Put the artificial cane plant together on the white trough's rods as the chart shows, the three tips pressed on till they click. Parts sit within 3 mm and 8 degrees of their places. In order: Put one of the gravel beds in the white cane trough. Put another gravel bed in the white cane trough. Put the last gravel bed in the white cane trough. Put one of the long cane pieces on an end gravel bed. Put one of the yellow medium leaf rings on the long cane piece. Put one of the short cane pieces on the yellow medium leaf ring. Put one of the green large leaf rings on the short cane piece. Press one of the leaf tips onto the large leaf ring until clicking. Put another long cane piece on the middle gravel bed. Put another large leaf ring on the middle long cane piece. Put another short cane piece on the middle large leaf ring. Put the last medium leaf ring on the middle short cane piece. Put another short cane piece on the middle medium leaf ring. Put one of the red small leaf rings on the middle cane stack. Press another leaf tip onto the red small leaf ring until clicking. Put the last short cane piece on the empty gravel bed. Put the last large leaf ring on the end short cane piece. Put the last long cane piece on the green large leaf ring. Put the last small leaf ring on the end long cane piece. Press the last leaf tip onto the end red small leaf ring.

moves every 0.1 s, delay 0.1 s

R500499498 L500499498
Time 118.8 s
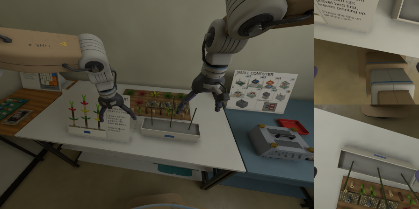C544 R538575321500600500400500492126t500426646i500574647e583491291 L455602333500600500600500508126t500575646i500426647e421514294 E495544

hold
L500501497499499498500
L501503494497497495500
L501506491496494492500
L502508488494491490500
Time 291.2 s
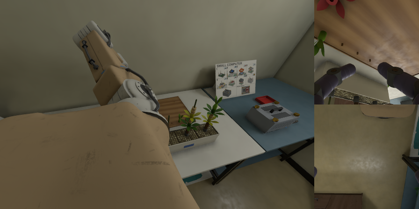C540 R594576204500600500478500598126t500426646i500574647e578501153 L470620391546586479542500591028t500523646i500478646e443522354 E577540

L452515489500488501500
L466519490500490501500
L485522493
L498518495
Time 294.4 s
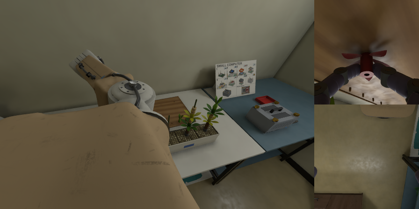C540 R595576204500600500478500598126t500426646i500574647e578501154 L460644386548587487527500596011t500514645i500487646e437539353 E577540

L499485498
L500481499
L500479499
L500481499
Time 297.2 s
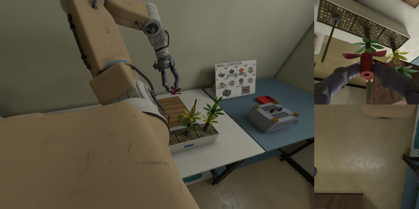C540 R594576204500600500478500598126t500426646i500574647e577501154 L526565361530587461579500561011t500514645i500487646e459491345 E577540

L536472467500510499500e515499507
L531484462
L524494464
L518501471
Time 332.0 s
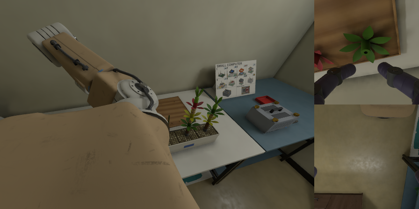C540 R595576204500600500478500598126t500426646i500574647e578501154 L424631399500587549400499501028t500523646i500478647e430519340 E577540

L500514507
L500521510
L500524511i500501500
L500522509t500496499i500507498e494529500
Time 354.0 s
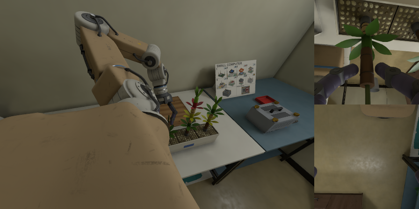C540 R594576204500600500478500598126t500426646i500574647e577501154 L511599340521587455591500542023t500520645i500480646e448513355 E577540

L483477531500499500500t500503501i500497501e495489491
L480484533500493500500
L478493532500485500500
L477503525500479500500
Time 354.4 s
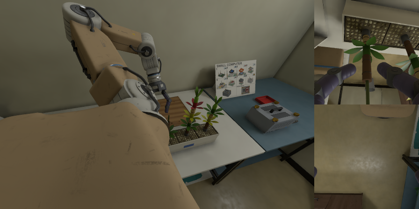C540 R594576204500600500478500598126t500426646i500574647e577501154 L504594352526586457586500551028t500522646i500478647e444509350 E577540

L478507520500474500500
L478509517501472500500
L478510516501472501500
L479510516501472501500
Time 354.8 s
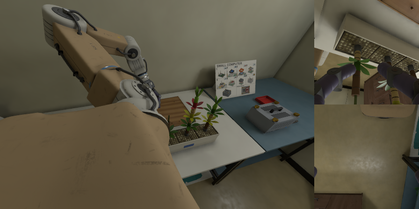C540 R594576204500600500478500598126t500426646i500574647e578501154 L496598361540586469561500579028t500523646i500478647e435512342 E577540

L480509517500472500500
L480509516500472500500
L479509516501473500500
L482508514501476500500
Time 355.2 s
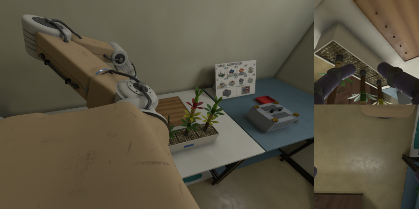C540 R594576204500600500478500598126t500426646i500574647e578501154 L487603370549586489522500598028t500523646i500478647e426517334 E577540

L485507512500479501500e506478494
L487506511500481501500e523457503
L484506512501479500500e523462504
L481508514501475500500e511482501
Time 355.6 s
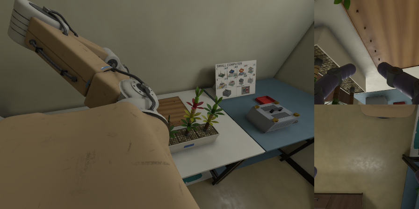C540 R595576204500600500478500598126t500426646i500574647e578501154 L482606375550587501496501600028t500523646i500478647e431506333 E577540

L479509515501472500500e503494499
L480509516501472500500e499501499
L481509516501472500500e498503499
L481509517501472500500e501502504
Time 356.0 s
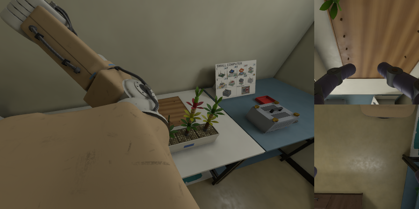C540 R595576204500600500478500598126t500426646i500574647e578501154 L473611384544587523453500588028t500523646i500478647e432505333 E577540

L481509516500473500500e506500509
L481509516500472500500e509499513
L481509516501472500500e512499515
L482509516501472500500e514501518
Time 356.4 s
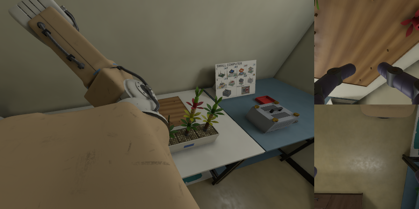C540 R595576204500600500478500598126t500426646i500574647e578501154 L466615390534587537426501567028t500523646i500478647e435505337 E577540

L481510517501472500500e511504516
L481509517501472500500e505508513
L481509517500472501500e504510512
L482509517500472501500e505510513
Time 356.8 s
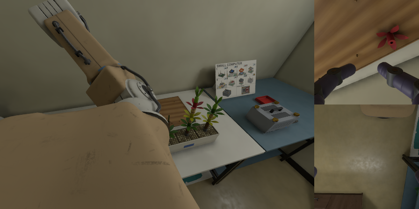C540 R595576204500600500478500598126t500426646i500574647e578501154 L458620398516587547405500533028t500523646i500478647e438507343 E577540

L483514518500475500500e507515517
L486518518501478500500
L491520515501486501500
L496520511500493501500
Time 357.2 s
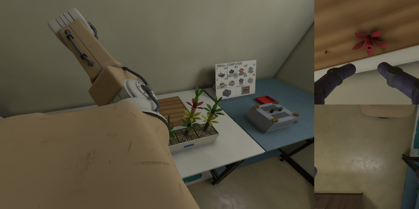C540 R594576204500600500478500598126t500426646i500574647e578501154 L452629406501587550400500502028t500523646i500478647e441515350 E577540

L498513505
hold
hold
hold
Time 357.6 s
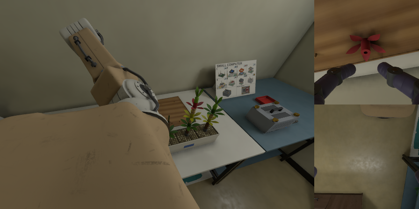C540 R594576204500600500478500598126t500426646i500574647e578501153 L452631407500587550400500501028t500523646i500478647e442518352 E577540

L500505502
L500513506
L499521509
L499523510i500501500
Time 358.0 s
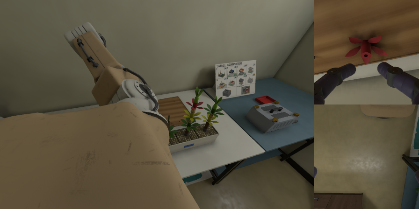C540 R594576204500600500478500598126t500426646i500574647e578501154 L452636410500587549400499501028t500523646i500478647e444523355 E577540

L500521508t500496499i500506498
L500516505t500499500i500501500
L500510502t500496499i500506498
L500505500t500501501i500498501
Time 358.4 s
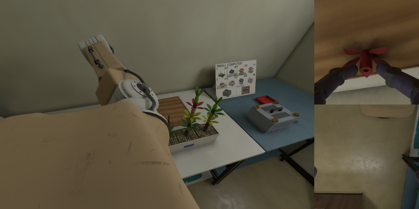C540 R594576204500600500478500598126t500426646i500574647e578501153 L452644413500587550400500501023t500520646i500481646e447530359 E577540

hold
L499499499i500497501
hold
Lt500495500i500504500
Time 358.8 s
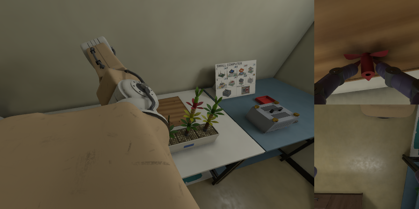C540 R594576204500600500478500598126t500426646i500574647e578501154 L452645413500587550400500501022t500520646i500481646e447530360 E577540

hold
Lt500495500
Lt500495500i500504500
Lt500499500i500501500
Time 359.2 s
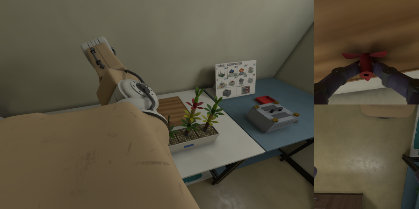C540 R594576204500600500478500598126t500426646i500574647e578501154 L452645413500587550400499501014t500515646i500484647e447530359 E577540

Lt500494497i500509496
Lt500489494i500518492
Lt500486493i500522490
hold
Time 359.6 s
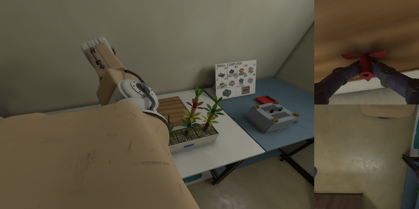C540 R594576204500600500478500598126t500426646i500574647e578501154 L452645413500587550400499501011t500513645i500486646e447530359 E577540

L499496499
L499493499
L499488499
L500484499
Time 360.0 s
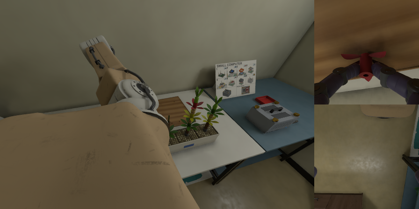C540 R594576204500600500478500598126t500426646i500574647e578501153 L452642413500587550400499501011t500513645i500486646e447528358 E577540

L500481499
L499479499
L499481499
L500485499
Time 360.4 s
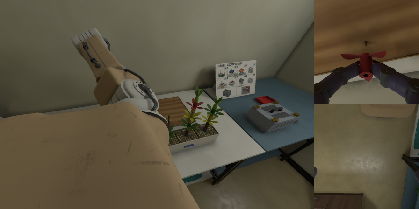C540 R594576204500600500478500598126t500426646i500574647e578501154 L452635413500587550400499501011t500513645i500486646e444523356 E577540

L500491499
hold
hold
hold
L500488499
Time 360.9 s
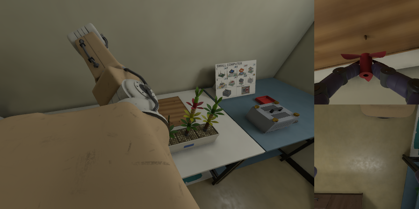C540 R594576204500600500478500598126t500426646i500574647e578501154 L452634413500587550400499501011t500513645i500486646e444521355 E577540

L501475497500502499500
L505465493500508500500
L509462489500515500500
L513469486500522500500
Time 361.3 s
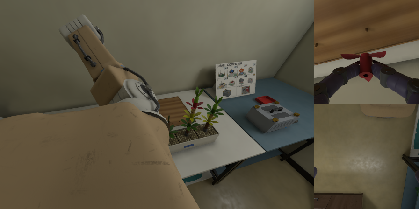C540 R594576204500600500478500598126t500426646i500574647e578501153 L454623411503587549400499508011t500513645i500486646e442511349 E577540

L517479483500526499500
L519485482500529499500
L519486482500529499500
L519485481500529499500
